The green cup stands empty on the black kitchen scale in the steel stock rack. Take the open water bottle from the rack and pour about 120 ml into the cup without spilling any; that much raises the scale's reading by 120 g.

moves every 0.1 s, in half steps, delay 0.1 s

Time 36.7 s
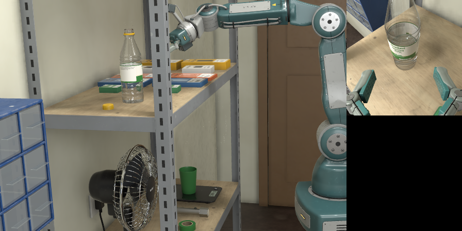C513 R487545666422544455450500586070

hold
hold
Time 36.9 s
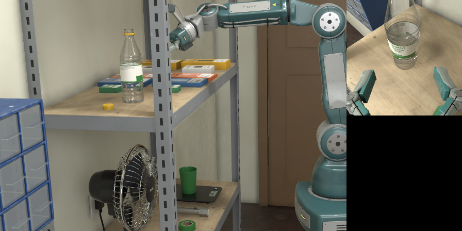C513 R487545666423545455450500586070

hold
R503496499
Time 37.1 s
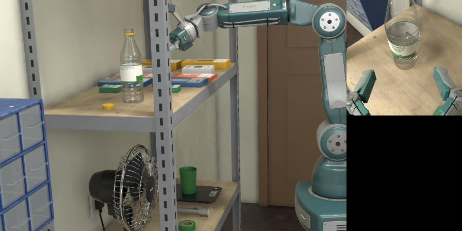C513 R487545666423545455450500586070

hold
hold
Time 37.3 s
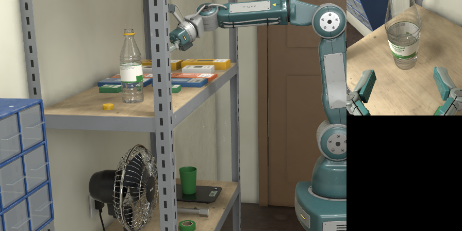C513 R487545666423545455450500586070

hold
hold
